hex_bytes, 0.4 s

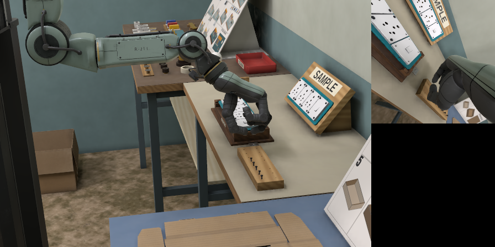R 133 567 1387, 6 91 -42, 99 0 14, 0, tips 22 44 128, 24 69 130, 8 53 90, -13 48 80. Base. Camera 619, -2 36 93, 100 4 0

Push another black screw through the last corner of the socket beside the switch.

4C07479FD800800800FFF800800800800800800800800800800800800800800800
